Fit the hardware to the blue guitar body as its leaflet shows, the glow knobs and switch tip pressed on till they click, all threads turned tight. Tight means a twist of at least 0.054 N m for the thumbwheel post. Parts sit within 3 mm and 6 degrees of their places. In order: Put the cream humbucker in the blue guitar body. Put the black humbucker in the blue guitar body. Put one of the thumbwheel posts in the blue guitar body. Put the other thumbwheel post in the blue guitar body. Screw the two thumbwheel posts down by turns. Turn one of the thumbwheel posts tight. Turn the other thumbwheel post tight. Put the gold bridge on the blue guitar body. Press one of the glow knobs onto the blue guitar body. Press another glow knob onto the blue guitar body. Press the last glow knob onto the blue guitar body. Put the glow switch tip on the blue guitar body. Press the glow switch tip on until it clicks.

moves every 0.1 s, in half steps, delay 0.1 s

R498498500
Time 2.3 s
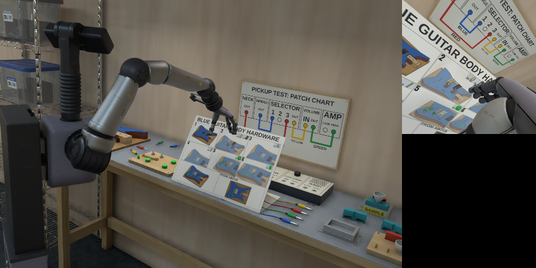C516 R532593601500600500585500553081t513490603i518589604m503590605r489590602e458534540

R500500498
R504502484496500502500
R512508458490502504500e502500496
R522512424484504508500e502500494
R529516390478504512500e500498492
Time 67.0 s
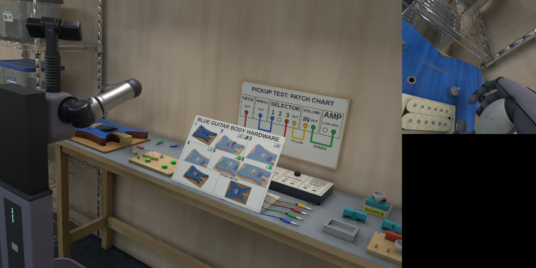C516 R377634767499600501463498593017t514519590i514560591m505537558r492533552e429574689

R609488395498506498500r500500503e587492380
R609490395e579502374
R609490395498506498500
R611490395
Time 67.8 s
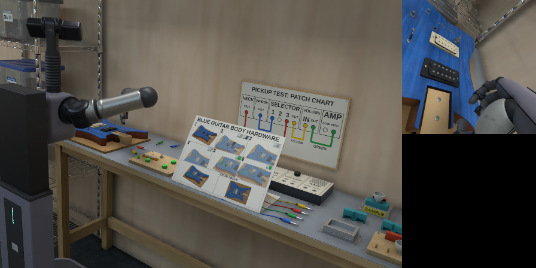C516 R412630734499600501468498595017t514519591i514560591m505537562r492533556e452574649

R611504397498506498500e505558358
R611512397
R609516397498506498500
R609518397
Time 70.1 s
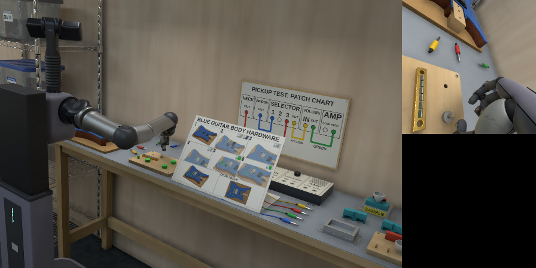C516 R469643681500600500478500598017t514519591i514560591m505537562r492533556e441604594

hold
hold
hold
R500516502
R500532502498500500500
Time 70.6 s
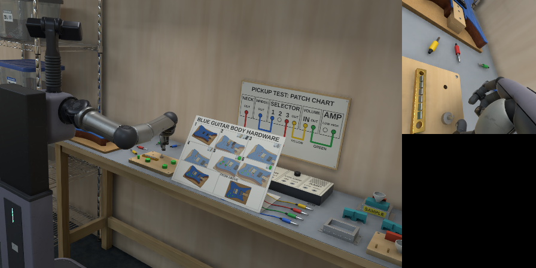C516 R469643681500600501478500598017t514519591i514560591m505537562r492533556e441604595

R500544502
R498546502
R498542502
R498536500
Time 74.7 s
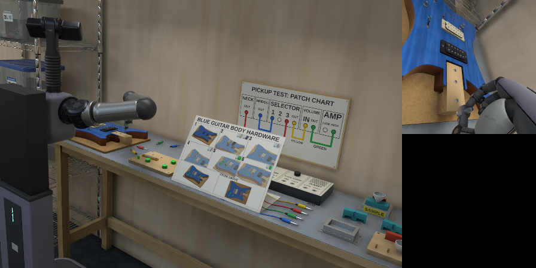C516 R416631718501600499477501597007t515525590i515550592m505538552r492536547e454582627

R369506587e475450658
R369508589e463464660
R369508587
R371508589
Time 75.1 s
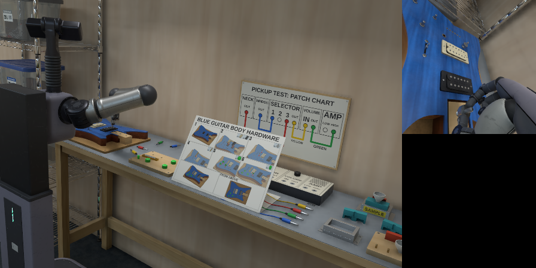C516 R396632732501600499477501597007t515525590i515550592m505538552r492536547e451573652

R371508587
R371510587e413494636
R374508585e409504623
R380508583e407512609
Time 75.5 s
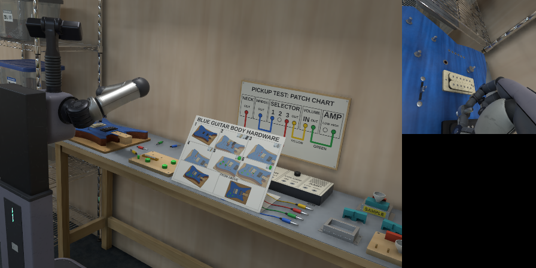C516 R376633746500600499477501597007t515525590i515550592m505538552r492536547e440569675

R392510575
R406514565
R430524550
R452530536
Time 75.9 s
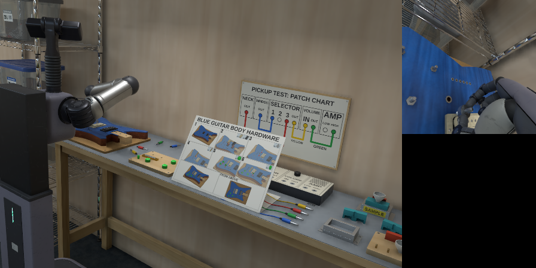C516 R359635757500600499477501597007t515525590i515550592m505538552r492536547e426571691

R474528520
hold
hold
hold
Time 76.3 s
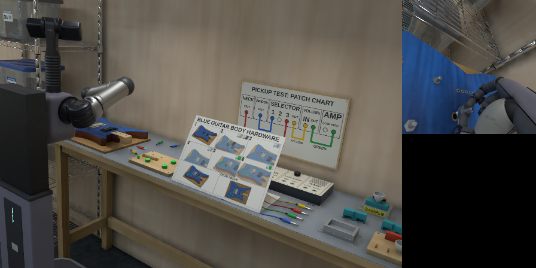C516 R355639761500600499477501597007t515525590i515550592m505538552r492536547e419574696

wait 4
R500498498
hold
hold
hold
R500500498
R502504500
R504508500
R502510502
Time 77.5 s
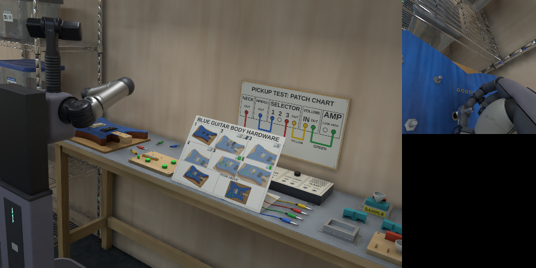C516 R355640761500600500477500597007t515525590i515550592m505538552r492536547e420574696

R502510502
R500510500
R500510500
R498510498
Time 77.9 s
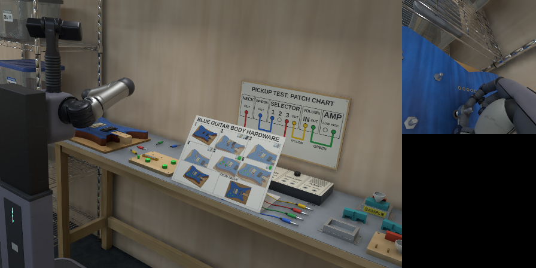C516 R356641761500600500477500597007t515525590i515550592m505538552r492536547e420575696

R498510498e500510504
R498510500e500512504
R500510500
R500508500
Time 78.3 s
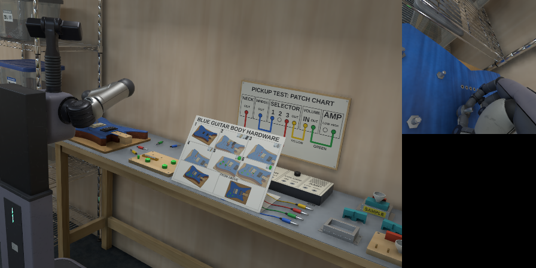C516 R356643761500600500477500597007t515525590i515550592m505538552r492536547e420576696

R498498500
hold
hold
hold
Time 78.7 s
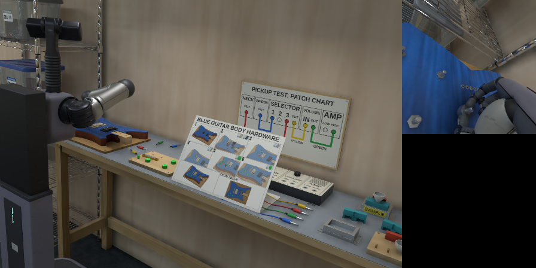C516 R356643761500600500477500597007t515525590i515551591m505538552r492536547e420576697

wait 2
Rt501503499i501496498
R500496500t500501500i500499500
Rt500499500i500501500
R498494500t500497500i500503500
R498484500t499496501i499504500
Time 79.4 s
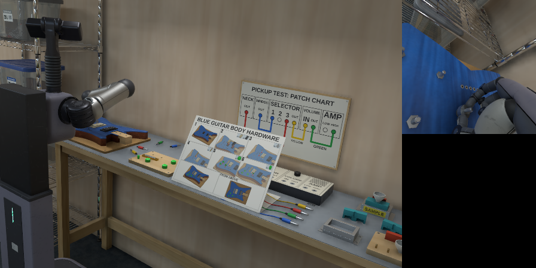C516 R356643761500600500477500597008t515524591i515551592m505538552r492536547e420576696

R498474498t499493501i499508500m500499502r500499502
R498462498t499497500m500499506r500499504
R498458498m500498506r500499505
R498466498t500501499m500499506r500499505
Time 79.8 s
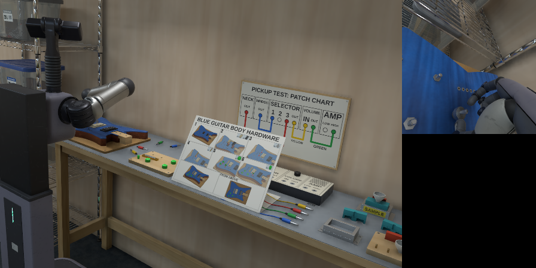C516 R355640761500600500477500597017t514518592i515558592m505537555r492535549e420574696

R500480500m500500505r500499504
Rr500500503
hold
hold
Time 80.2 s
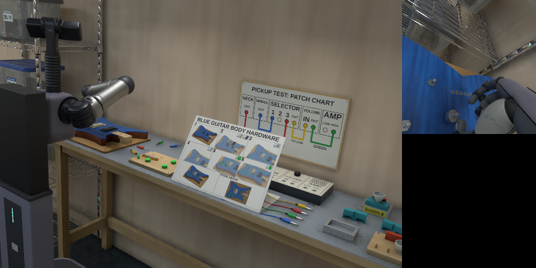C516 R355636761500600500477500597016t514519591i514560592m505536561r492534554e420572695

hold
Rt500499501i499501501m500500501
Rt500495507i499507508m499501510r500499504
Rt500485513i500518513m499510528r499500521
Rt501476512i503523511m498535540r498522542
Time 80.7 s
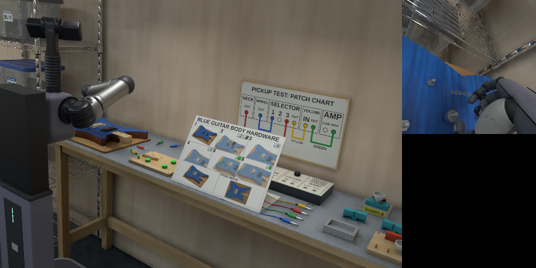C516 R356636761500600500477500597022t514516595i513565597m505536568r492533558e420572695

Rt501476505i504518504m499546532r497552541
Rt498485500i502510499m499538514r499552524
Ri502504499m500521501r500531506
Rm500512499r500513499
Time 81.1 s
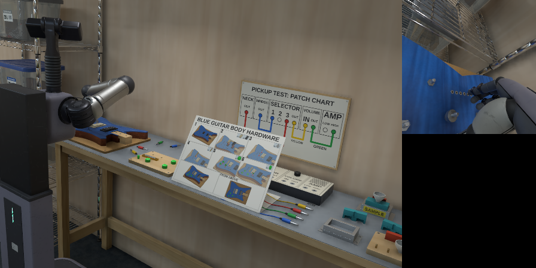C516 R356636761500600500477500597080t514491604i516585605m503581606r489581603e420572695

Rm500507500r500507499
hold
R498498496500496498500t500506501i500493501m500491500r500495499
R496496494496488500500t500511501i500488501m500488500r500489500
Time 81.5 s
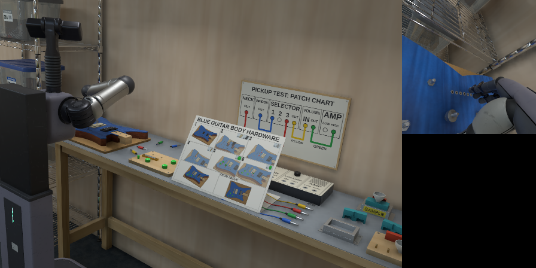C516 R356636761500600500477500597081t512490603i518589604m503589605r490589602e420572695

R494496488492476500500t500514501i500487501m500489500r500489500
R492494486488466500500t500503501i500499500m500501500
R492494482484458500500t500507500i500498500m500499500r500494500
R490494480482454500500t500503500i500497500m500495500e512528504
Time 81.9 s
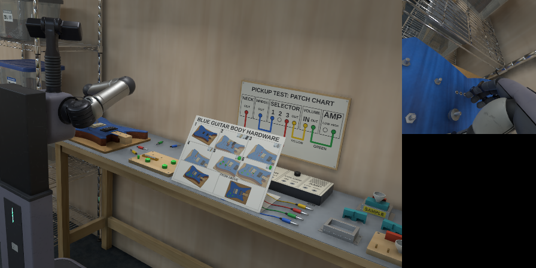C516 R355635759501600496465505594065t512501605i518578606m503580605r490577602e421573695

R490494478482452500500t500500499i500497500m500495500e510532506
R488494478482450500500t500501500i500497500m500495500e508538508
R488494480484450500500t500503500i500499500m500500499
R488494480484452500500t500501500i500500499m500499500
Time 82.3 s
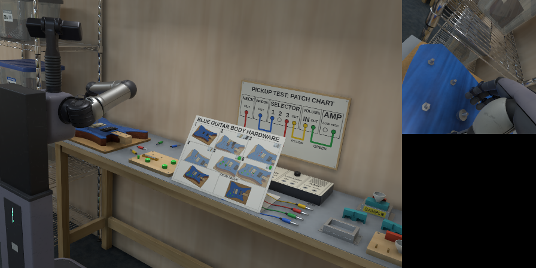C516 R354634756504599486442513581057t513504605i518574606m503574605r490574602e422577695

R488494480484456500500t500501500m500499500
R490496482486460500500t500499500i500499500
R492504486488466500500t500502500i500498500
R494524490492478500500t500500499i500499500
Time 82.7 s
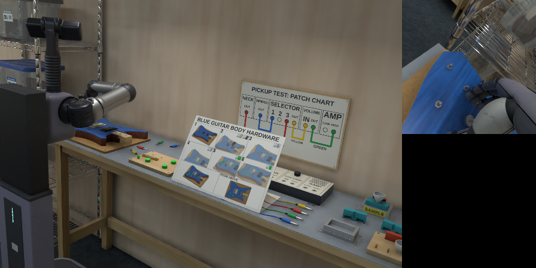C516 R352634753508598479425519563056t513505605i518574605m503573605r490574602e421581697

R500536488494488500500
R512532476498494500500t500499500e520520492
R530518482
R550506520
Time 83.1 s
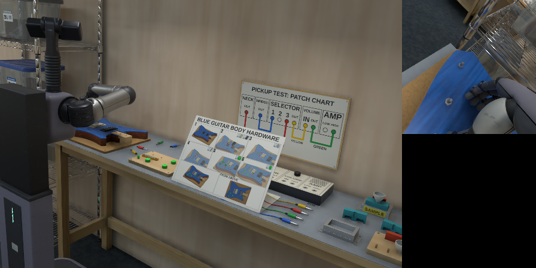C516 R353638750509597477420521557055t513505604i518573605m503573605r490574602e421585698

R568500564
R577500600e476528518
R589500617e458530530
R595502623e440530534
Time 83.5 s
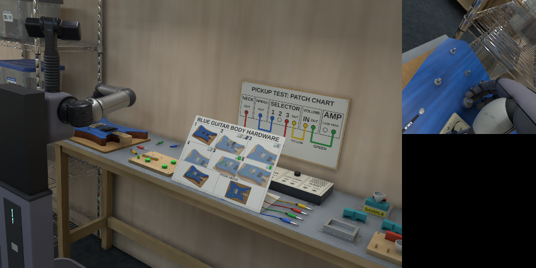C516 R361638759509597477420521556059t513505605i519577605m504576605r490575602e422587698

R571500602e428522538
R526500566r498496500e440510528
R478500516r499497500e472498512
R440500458e516490494
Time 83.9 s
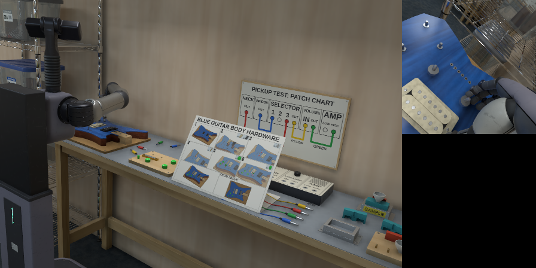C516 R371639774509597477420521556057t513505605i518576605m504574605r490574602e413591703

R419498412
R409498383
R421498378
R449500386e548476470
